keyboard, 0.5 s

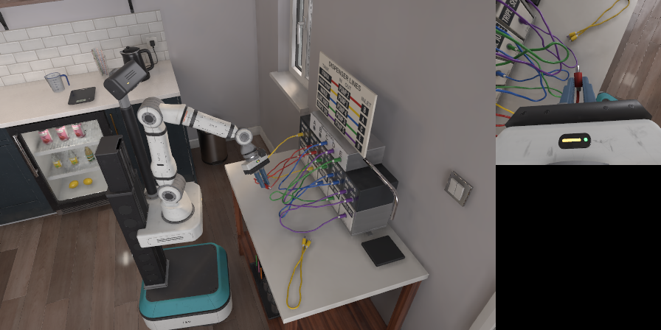R 13 991 1104, 35 86 -37, -72 0 -69, 15. Base. Camera 1997, -4 63 78, 100 6 0

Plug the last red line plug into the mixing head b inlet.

> d71 r61 w76 q22 x15
